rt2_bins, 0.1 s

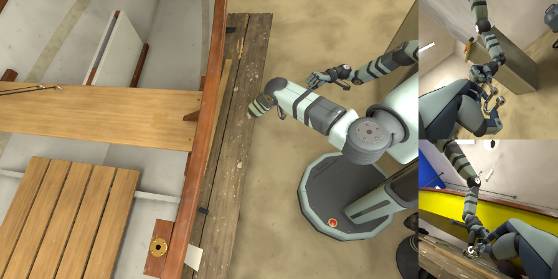R 434 7 829, -1 93 -36, 37 33 87, 0, tips 12 32 105, 14 45 106, 5 37 56, -8 35 50. L 455 56 798, 1 -42 -91, 0 91 -42, 14, tips 14 -20 91, 14 -57 91, 6 -38 53, -9 -35 47. Camera 6 592 1917, 43 -8 -90, -55 -81 -19

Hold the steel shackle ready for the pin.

0 128 130 128 128 128 128 255 128 128 128 128 128 128 128 128 128 128 128 128 128 128 128 128 128 128 255 128 128 128 128 128 128 128 128 128 128 128 128
